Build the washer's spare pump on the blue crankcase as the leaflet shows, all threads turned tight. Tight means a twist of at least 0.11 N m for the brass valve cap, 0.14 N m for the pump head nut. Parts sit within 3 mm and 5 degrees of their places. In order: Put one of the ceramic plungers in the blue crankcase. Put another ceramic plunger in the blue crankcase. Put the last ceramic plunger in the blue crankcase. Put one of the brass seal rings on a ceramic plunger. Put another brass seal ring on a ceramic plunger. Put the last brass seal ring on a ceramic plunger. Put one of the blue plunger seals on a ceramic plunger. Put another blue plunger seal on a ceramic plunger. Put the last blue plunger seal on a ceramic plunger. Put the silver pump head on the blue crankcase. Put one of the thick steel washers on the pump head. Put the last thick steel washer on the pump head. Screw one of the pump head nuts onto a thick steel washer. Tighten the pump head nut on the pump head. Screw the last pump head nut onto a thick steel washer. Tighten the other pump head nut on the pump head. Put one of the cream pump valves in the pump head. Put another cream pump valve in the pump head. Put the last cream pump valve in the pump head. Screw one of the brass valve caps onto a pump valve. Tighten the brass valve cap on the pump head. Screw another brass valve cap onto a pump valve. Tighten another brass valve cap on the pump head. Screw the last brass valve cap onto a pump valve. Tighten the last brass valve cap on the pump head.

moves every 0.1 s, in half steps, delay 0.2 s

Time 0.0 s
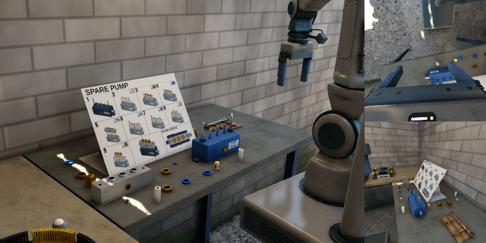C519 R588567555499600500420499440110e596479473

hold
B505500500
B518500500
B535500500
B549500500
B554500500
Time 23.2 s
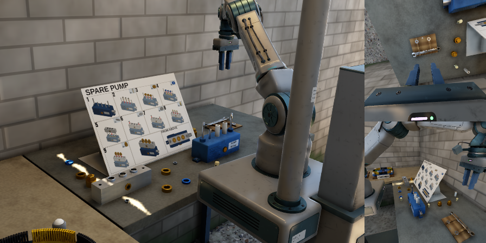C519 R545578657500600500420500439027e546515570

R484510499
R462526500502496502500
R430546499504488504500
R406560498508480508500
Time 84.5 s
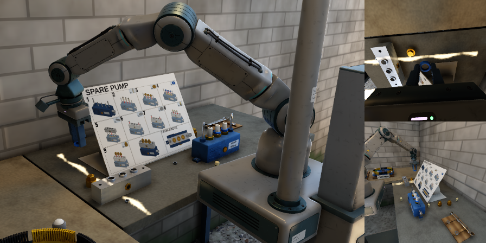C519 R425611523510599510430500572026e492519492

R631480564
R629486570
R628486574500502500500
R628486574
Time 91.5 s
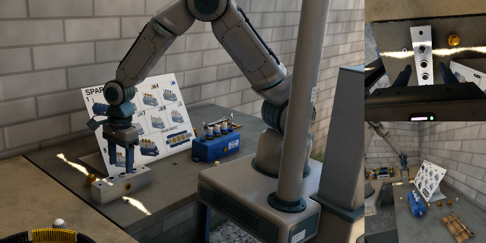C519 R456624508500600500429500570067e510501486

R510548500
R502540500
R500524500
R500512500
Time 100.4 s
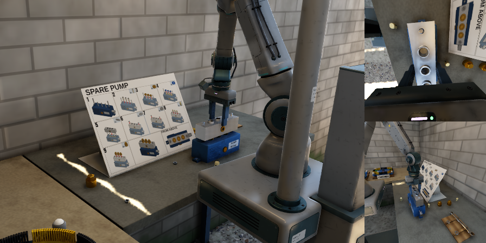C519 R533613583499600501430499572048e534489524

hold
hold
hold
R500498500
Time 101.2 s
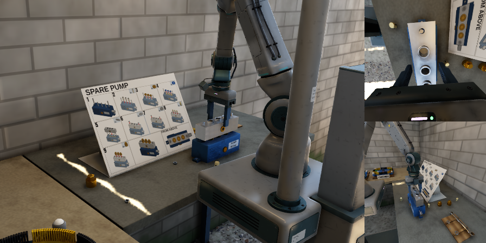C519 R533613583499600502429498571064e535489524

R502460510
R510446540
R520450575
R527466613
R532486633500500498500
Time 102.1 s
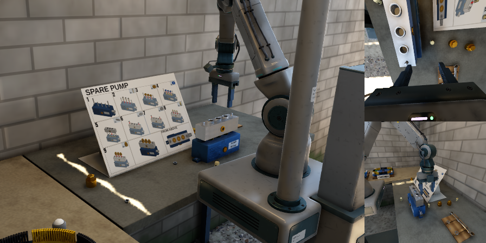C519 R539603610499600501430499571064e532495537

R529576617500500500500
R523596597
R515606561
R507600532
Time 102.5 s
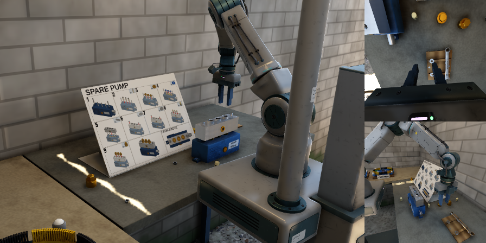C519 R546612636500600500430500571033e531513560

R500576510
R498552504
R498524500
hold
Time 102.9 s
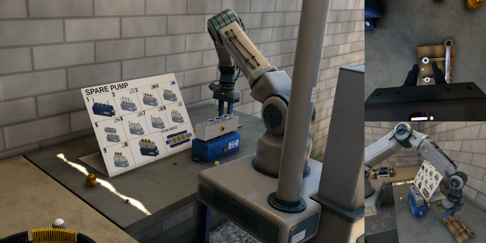C519 R548631645500600500430500571033e532527572

hold
R500500500
hold
R500506500
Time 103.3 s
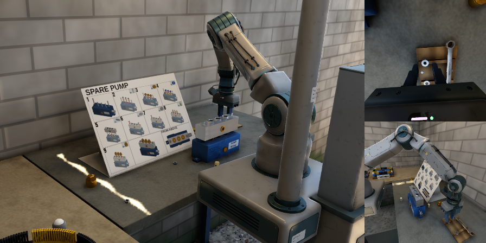C519 R547634645500600500430500571033e532528573

R500518498
R500526496
R500526498
R500518500
R500510500
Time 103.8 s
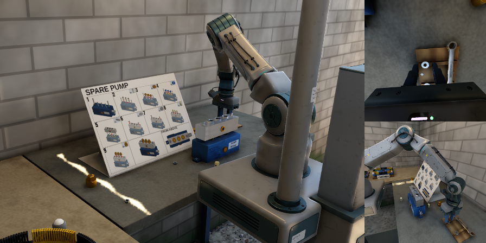C519 R547637645500600500430500571033e532530574

hold
hold
R500500500500498500481
hold
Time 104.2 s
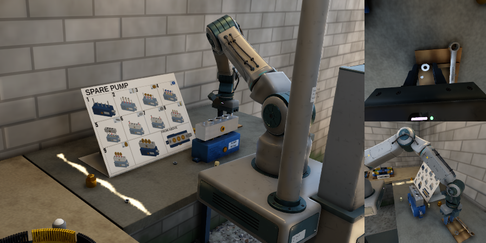C519 R547640645500600500430500571033e532531575

R500500500500500500500
hold
R500500500500500500494
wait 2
R499488486e489490488
R501474470e487470477
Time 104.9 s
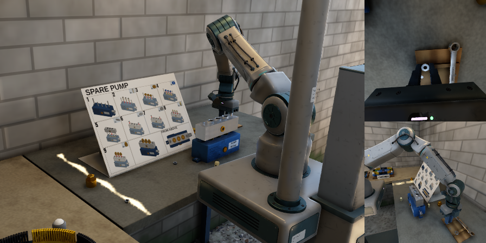C519 R547640645500600500429500571019e532531575

R499450444e490440456
R503432426
R502418410
R501410402498502500500
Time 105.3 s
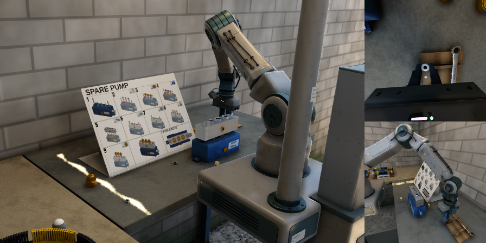C519 R547635639500600500429500571019e530525570

R501408400
R501410398
R501416402
R502424408
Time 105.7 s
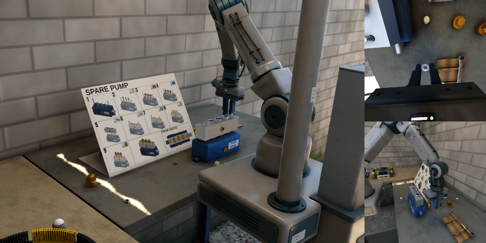C519 R548618621500600501430499571019e531506553

R502442422
R501460440500502498500
R500484462
R499500480
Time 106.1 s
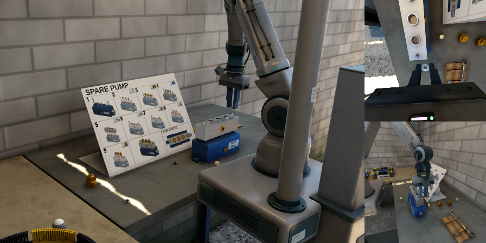C519 R548603602499600500430499571019e537491534

R500506492
hold
hold
hold
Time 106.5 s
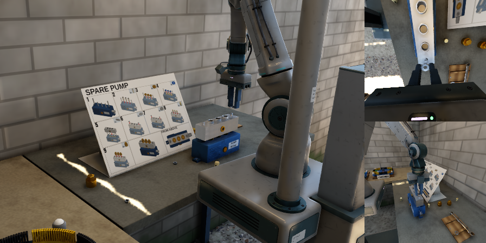C519 R548602597500600500430500572019e539489528

R496514500
R492526498
R494534498
R496530500
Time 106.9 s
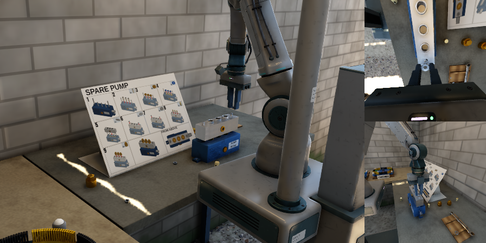C519 R548603597500600500430500572019e539489529

R500528500
R500522500
R500514500
R500504500
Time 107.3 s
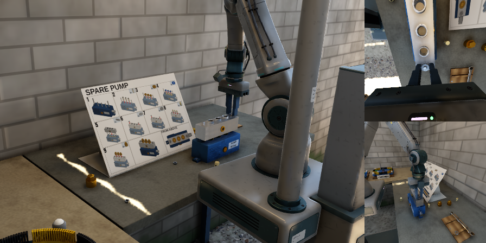C519 R547609597500600500430500572019e536491532

hold
hold
hold
R500500500500500500510
hold
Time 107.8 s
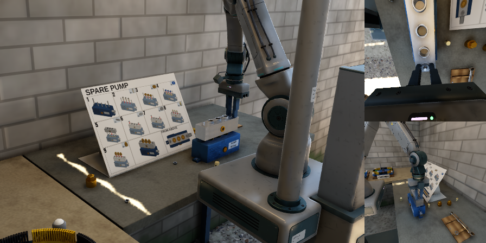C519 R547610597500600500430500572019e536492533

hold
hold
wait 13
R500484502
R502468506
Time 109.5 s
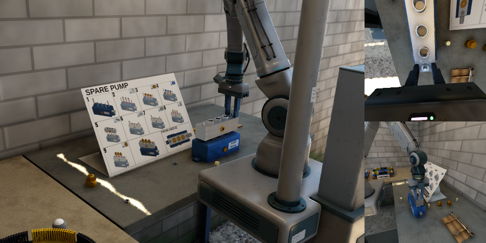C519 R547610597500600500430500572029e536492533

R505464524e500498498
R510478548e491514522
R516504579e483536561
R523530601e482556589
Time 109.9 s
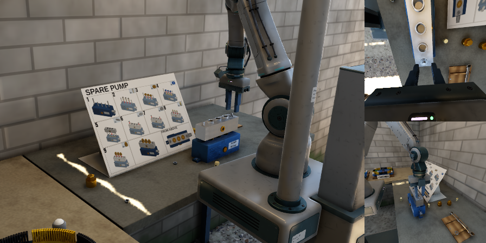C519 R548605599500600501430500572029e537491532

R527550611e483570607
R525562613500500500504
R523568611
R523570611
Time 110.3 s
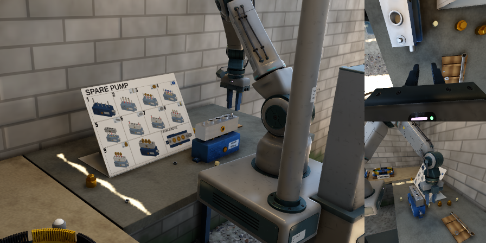C519 R552611619500600500430500572030e533501547

R525570609
R523568605
R520560591
R516548575
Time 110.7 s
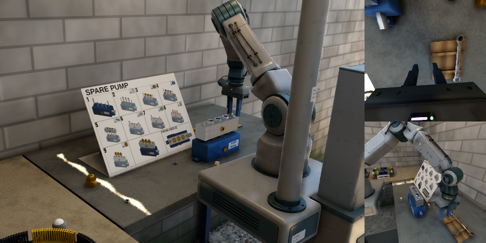C519 R556625641500600500431501572033e534518567

R510532554
R506522536
R503510518500500500500
hold
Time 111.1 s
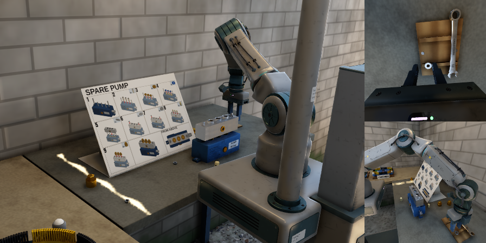C519 R559633655500600500431500572033e539533579

R500500502
hold
hold
R500510502
R502522502
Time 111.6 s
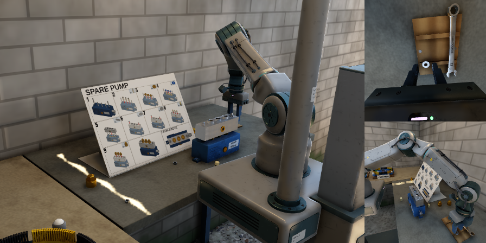C519 R560634657500600500431500572033e540536581

R502528502
R502522502500498502500
R500512502
R500506500
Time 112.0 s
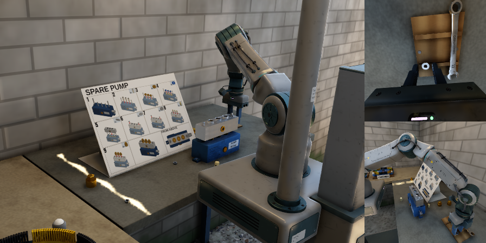C519 R560638657500600500431500572033e540538582

hold
R500502498500500500481
R500502500
hold
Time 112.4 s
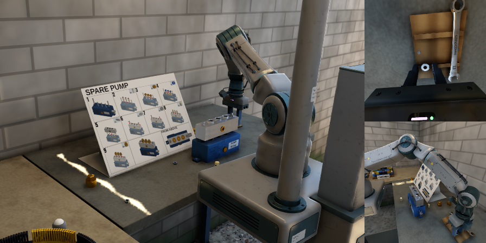C519 R560640657499600500430500571033e541539583

hold
hold
R500502500500502500494
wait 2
R500482498
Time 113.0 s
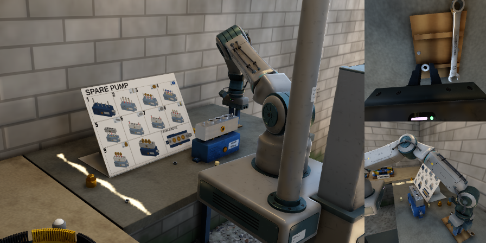C519 R560640657499600500430500572019e541539583

R498462492
R487434469e476444465
R473422441
R458420414
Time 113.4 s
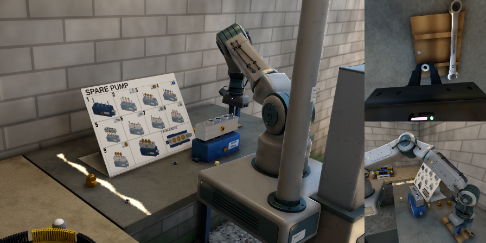C519 R560636657499600500431500572019e541537582

R451430396500500498500
R445442386
R442450381
R442456379
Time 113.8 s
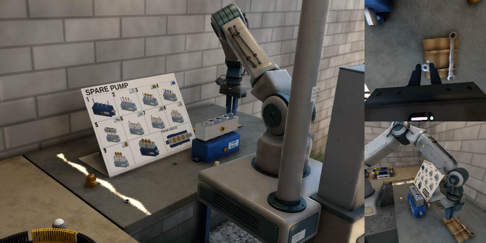C519 R553622642499600501430499572019e533519568

R442458379
R442458379
R442458379
R440458379
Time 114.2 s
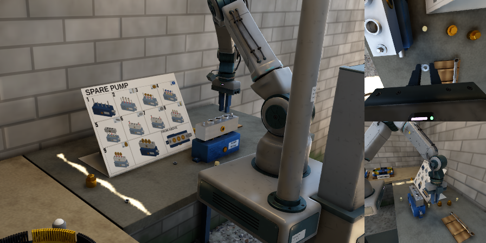C519 R541613618500600501430499572019e529503547

R440460379
R442464381
R445468386500500502500
R453476402e545470424
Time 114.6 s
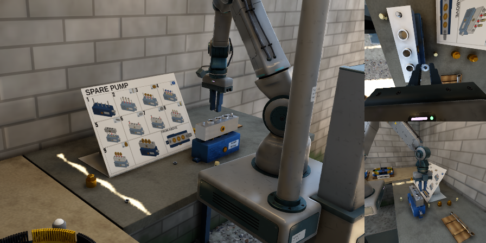C519 R530605593500600500430500572019e532490525

R462488422e536482446
R474504449e517492473
R485512473
R496510490
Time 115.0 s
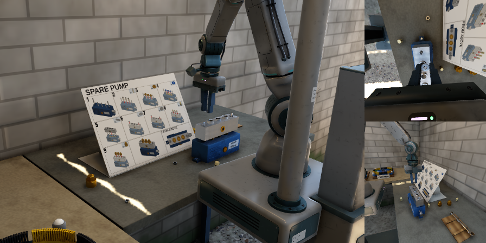C519 R521600573499600501430499572019e541484509

hold
R500500500
hold
hold
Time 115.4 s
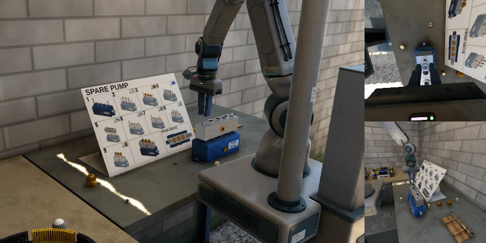C519 R519601569500600500430500571019e542483508

R498514498
R498526494
R498534494
R498532498
R500528500
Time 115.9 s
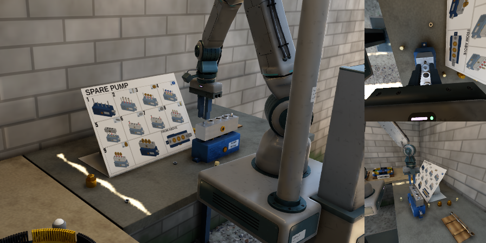C519 R519605569500600500430500572019e539484509

R500524500
hold
R500506500
R500500500
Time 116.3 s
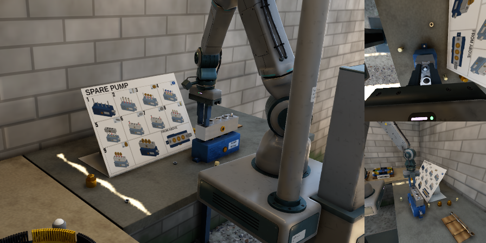C519 R519610568500600500430499572019e535486511

hold
hold
R500500500500500500510
hold
hold
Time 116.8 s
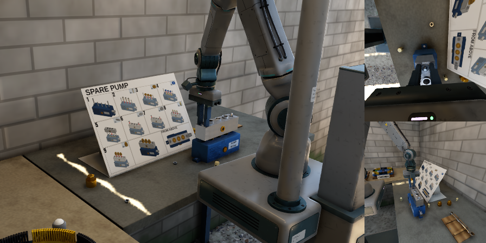C519 R519610568500600500430500572020e535486512

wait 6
R496482498
R490466496500498500500
R469466485500484500500
R449480476500464500500
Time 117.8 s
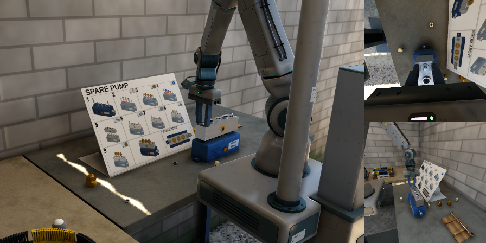C519 R518608568500600500430500572029e535486511

R439496473500436498500
R443506475500414498500
R455514480498404500500
R461520484498402500500
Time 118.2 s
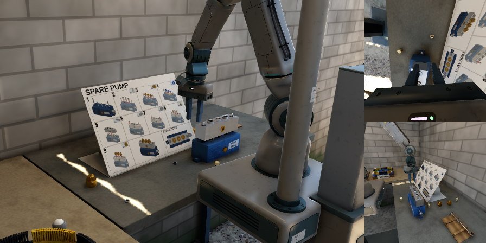C519 R509605564500600500412500547029e538485508

R467524485500402500500
R469526487500400500497e481510513
R475530489500402500500
R480534491500402500500
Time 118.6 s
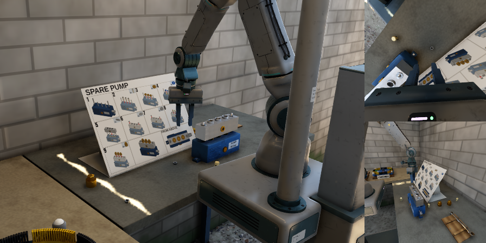C519 R501609560500600500402500481028e535486511

R482538491500402500500
R484540493500402500500
R486550493500402498500
R488560495500406498500
